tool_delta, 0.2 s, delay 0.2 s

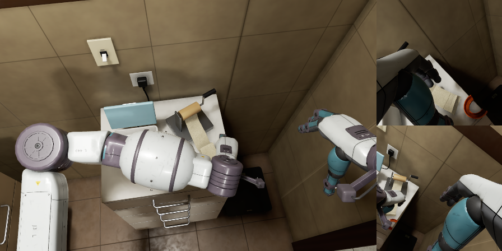R 282 590 223, 0 100 0, -14 0 99, 119, tips 21 -14 152, 30 130 154, 6 130 155. L 123 920 328, 0 100 1, -11 1 -99, 79, tips 21 -9 153, 30 -108 155, 6 -108 154. Camera 1059, 0 89 45, 100 0 0

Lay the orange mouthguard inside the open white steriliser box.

R501500500500500500500 L520503516501501501500t500501500i500500500
